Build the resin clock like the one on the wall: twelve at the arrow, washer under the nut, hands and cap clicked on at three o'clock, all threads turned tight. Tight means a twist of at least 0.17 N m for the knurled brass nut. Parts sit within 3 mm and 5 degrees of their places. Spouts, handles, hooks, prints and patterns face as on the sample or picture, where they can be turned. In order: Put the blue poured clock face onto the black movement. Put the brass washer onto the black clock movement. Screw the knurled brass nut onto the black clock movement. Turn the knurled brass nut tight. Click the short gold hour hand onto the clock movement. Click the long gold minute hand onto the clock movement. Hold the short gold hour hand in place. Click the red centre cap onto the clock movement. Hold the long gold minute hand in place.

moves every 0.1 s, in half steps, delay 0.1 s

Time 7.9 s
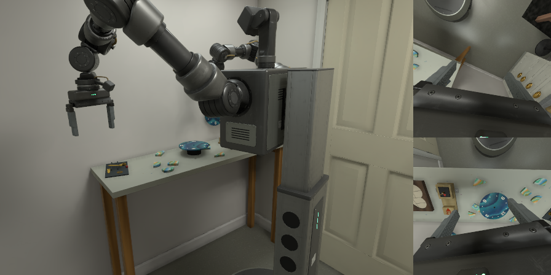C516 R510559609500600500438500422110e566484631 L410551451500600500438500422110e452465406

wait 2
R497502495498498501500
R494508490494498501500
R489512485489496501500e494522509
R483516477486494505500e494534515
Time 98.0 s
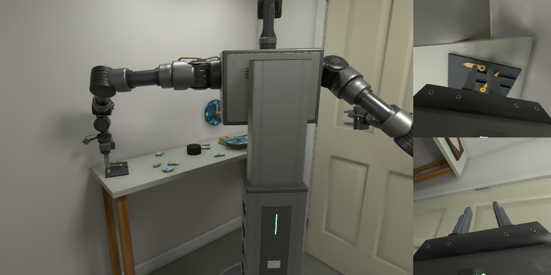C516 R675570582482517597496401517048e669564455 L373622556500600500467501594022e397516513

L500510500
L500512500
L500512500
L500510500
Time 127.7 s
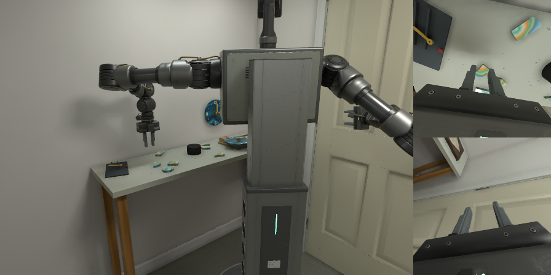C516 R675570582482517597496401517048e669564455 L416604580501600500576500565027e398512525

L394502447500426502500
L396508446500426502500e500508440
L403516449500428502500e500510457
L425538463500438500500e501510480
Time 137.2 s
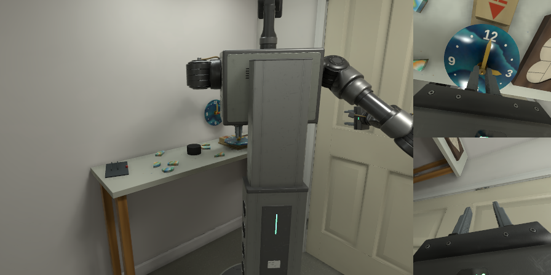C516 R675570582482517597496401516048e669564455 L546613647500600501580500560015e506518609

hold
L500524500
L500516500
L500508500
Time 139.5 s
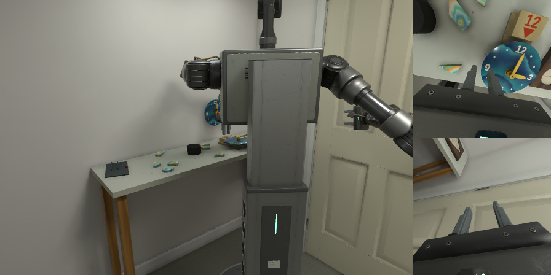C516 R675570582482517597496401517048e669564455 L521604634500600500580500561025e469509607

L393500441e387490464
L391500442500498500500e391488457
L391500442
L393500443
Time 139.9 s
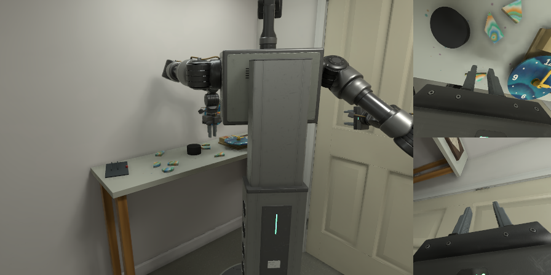C516 R675570582482517597496401517048e669564455 L499604622500600500579499561025e447507598

L393502443
L395500443498498500500
L393500441
L393500441
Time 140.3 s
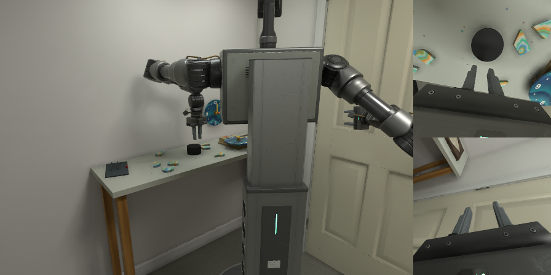C516 R675570582482517597496401517048e669564455 L480604612501600500579499562025e431508588

L393500443500498502500e419494410
L393500443e423496403
L395500443e429502396
L393500443e435506389
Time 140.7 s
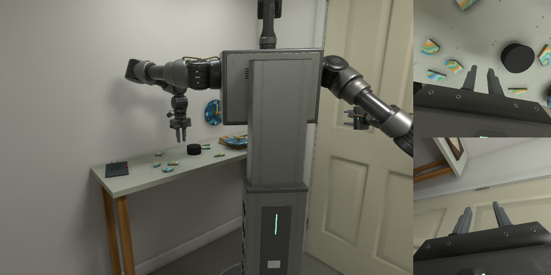C516 R675570582482517597496401517048e669564455 L459604600500600500578500563025e414507569

L391502442e443506387
L393500443500498500500
L395500443
L393500441
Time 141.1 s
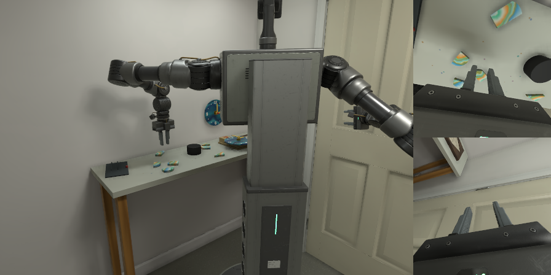C516 R675570582482517597496401517048e669564455 L435604586501600500577500563025e401510540

L395500443500498502500
L393500443
L393502443
L395508443
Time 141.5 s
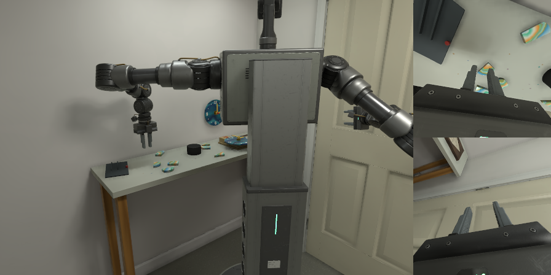C516 R675570582482517597496401517048e669564455 L416604576501600500577500564025e398513524

L400520447
L424542459500498502500
L453562474
L480566491
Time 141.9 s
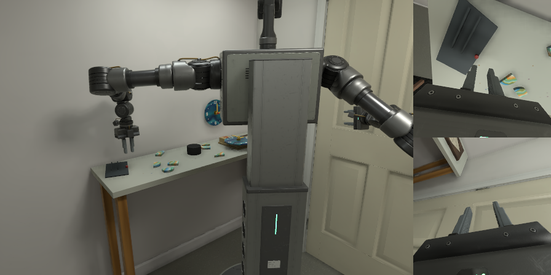C516 R675570582482517597496401517048e669564455 L396610565501600500576500565025e398515511

L494552499
L500530502
hold
hold
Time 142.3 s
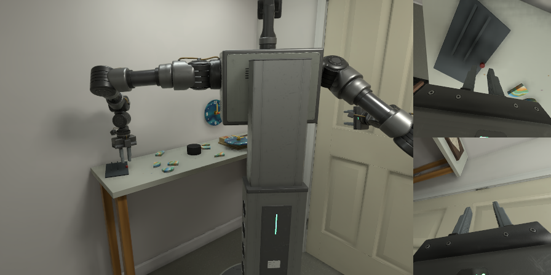C516 R675570582482517597496402517048e669564455 L394619564500600500576500565025e397515514

hold
hold
L502506500500502500500
L502514500
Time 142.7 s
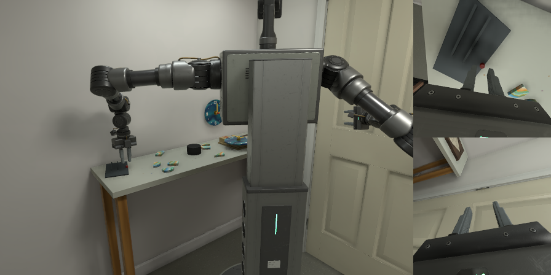C516 R675570582482517597496401517048e669564455 L394619564500600500576500565025e397515514

L500522500500504500500
L500526500
L502524500
L502516500
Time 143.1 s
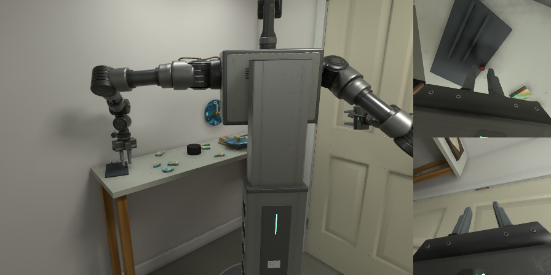C516 R675570582482517597496401517048e669564455 L394623564500600500578500563025e397515517

L500508500
L500506500
hold
hold
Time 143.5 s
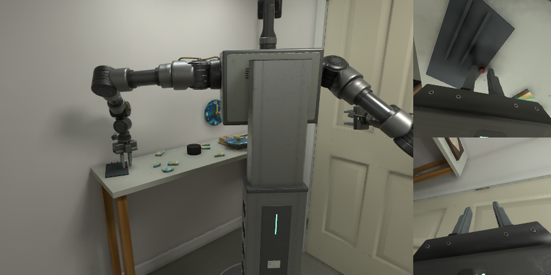C516 R675570582482517597496401517048e669564455 L394626564500600500578500563025e398516518

hold
L500500500500500500475
hold
hold
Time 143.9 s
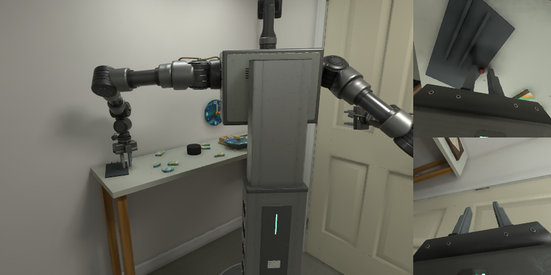C516 R675570582482517597496401517048e669564455 L394626564500600500578500563013e398516518

hold
hold
hold
L500480498
L500456500
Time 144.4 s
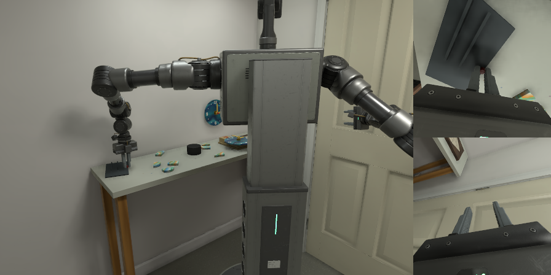C516 R675570582482517597496401517048e669564455 L394626564500600500578500563011e398516518

L504426501
L515408508
L542416521
L569434538
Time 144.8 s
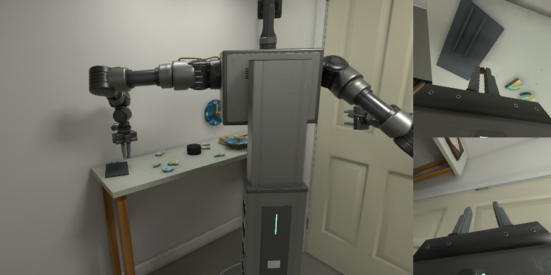C516 R675570582482517597496401517048e669564455 L396611565500600500578500563011e398515511

L592462552498502500500
L601484558
L605498557
L605500557500500498500
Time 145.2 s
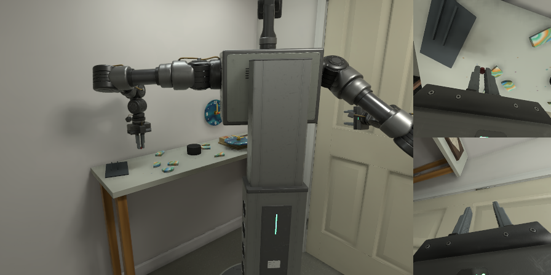C516 R675570582482517597496401517048e669564455 L414604575499600499578501563011e397513520

L607500557
L605500557
L605500557
L605498557
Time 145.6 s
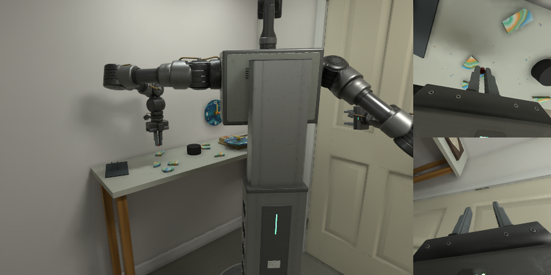C516 R675570582482517597496401517048e669564455 L435604587500600500578500563011e401512540

L604498554e547494610
L604498554
L604498556
L605500557e573490604
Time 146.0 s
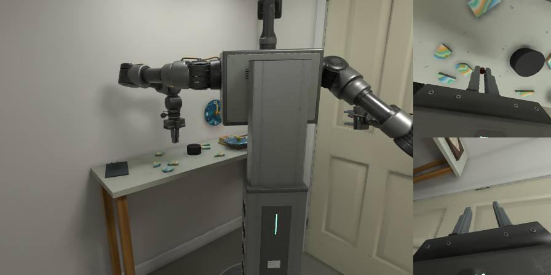C516 R675570582482517597496401517048e669564455 L459604599500600499578500563011e413512568

L604500556e578480600
L604498556e582484592
L604498556e585496583
L604498556e591500576
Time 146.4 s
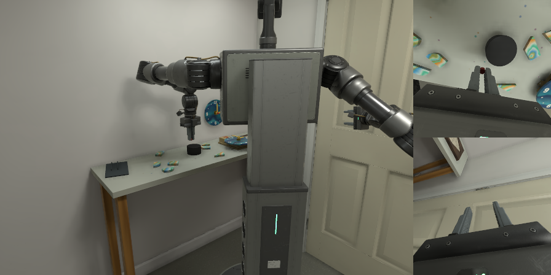C516 R675570582482517597496401517048e669564455 L477604610500600499578500563011e426509583

L604498556
L604498556
L604500554
L604498554
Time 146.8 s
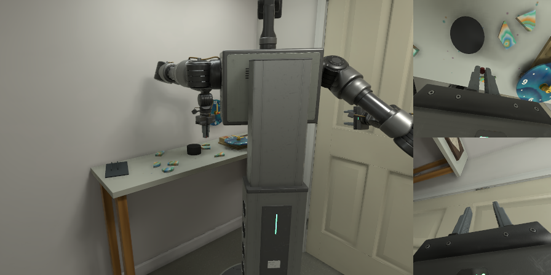C516 R675570582482517597496402517048e669564455 L501603623500600499578501563011e450510600

L606500555e611490544
L604498556e615482536
L605498559e620486530
L604498556
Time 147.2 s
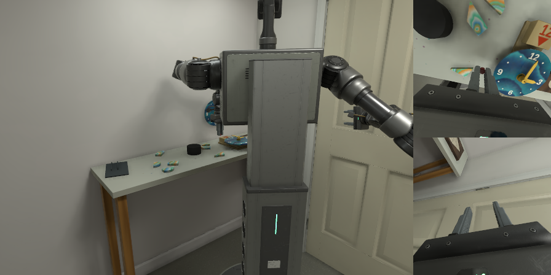C516 R675570582482517597496402517048e669564455 L519603633500600499578501563011e468509607

L600500553
L595500550
L582504545
L565508537
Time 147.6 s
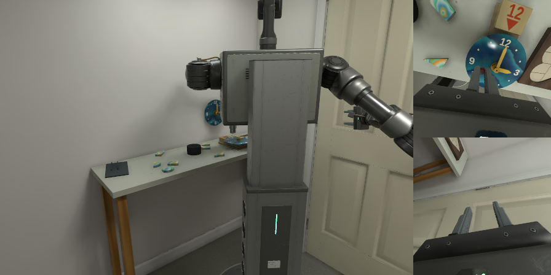C516 R675570582482517597496402517048e669564455 L539603643500600499578501563011e491510610

L540518522
L518522511
L503516503
hold
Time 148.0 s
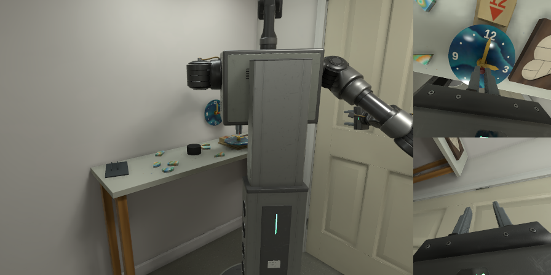C516 R675570582482517597496401517048e669564455 L546607648500600499578501563011e505513609

hold
hold
hold
L498502500
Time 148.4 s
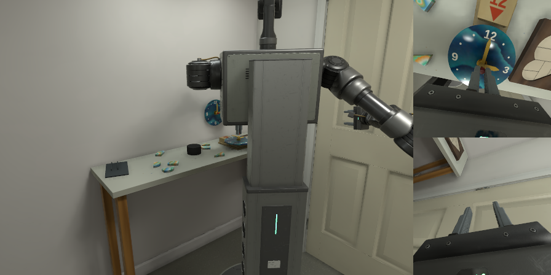C516 R675570582482517597496401517048e669564455 L546607647500600499578500563011e505514609

L498506500
L498508500
L500506500
L500504500
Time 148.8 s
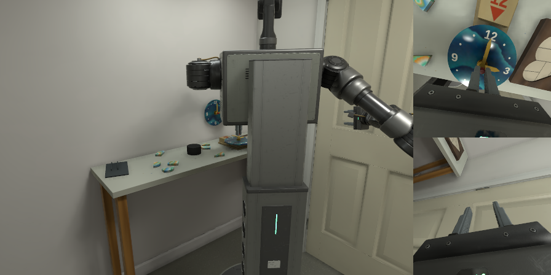C516 R675570582482517597496401517048e669564455 L546608647500600499578500563011e505515609

hold
L498502500
L498504500
hold
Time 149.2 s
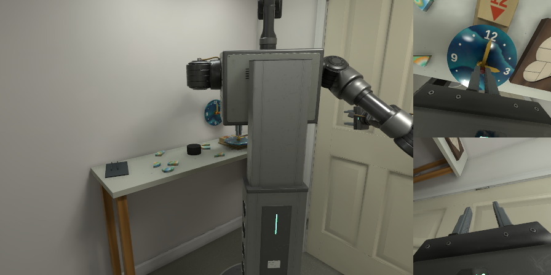C516 R675570582482517597496401517048e669564455 L546609647500600500578500563011e505515609

hold
hold
L500504500
L500510500
L500514500
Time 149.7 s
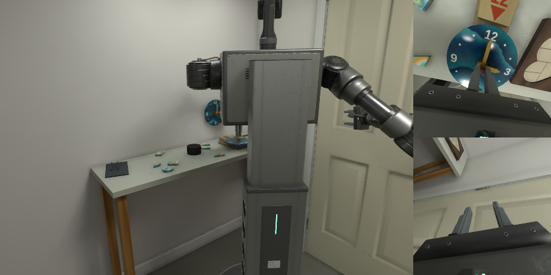C516 R675570582482517597496401517048e669564455 L546610647500600499578500563011e505516609

L500518500
L500524500
L500530500
L500534500
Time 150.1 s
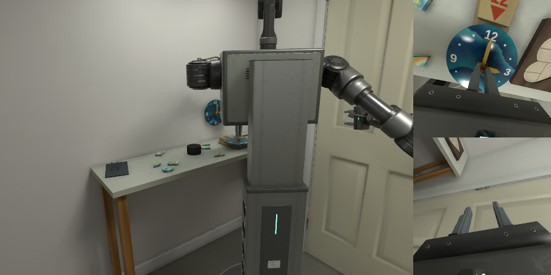C516 R675570582482517597496401517048e669564455 L546610647500600500578500563011e506516609

L500538502
hold
hold
hold
